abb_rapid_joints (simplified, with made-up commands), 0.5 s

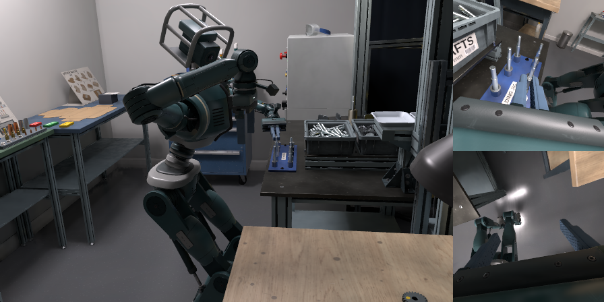R joints -1 107 31 117 -60 107 -144, 309 -368 1098, 0 0 -100, 0 -100 0, 110. L joints 100 112 -123 120 -32 57 -98, 288 300 898, 26 -88 -39, -96 -29 0, 8. Torso joints 332. Base. Camera 576 -1472 1410, -27 91 -30, 96 27 -4
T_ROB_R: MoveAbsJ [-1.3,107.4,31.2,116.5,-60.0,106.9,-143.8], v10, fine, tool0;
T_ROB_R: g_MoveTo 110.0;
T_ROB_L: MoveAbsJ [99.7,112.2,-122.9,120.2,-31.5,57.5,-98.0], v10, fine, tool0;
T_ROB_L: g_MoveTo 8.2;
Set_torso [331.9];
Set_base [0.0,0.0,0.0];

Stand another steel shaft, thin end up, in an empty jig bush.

T_ROB_R: MoveAbsJ [-1.5,107.7,31.2,116.5,-59.8,106.7,-143.8], v10, fine, tool0;
T_ROB_L: MoveAbsJ [99.6,111.6,-124.0,119.6,-31.2,57.1,-99.2], v20, fine, tool0;
T_ROB_L: g_MoveTo 0.0;
Set_base [-0.1,0.1,0.0];
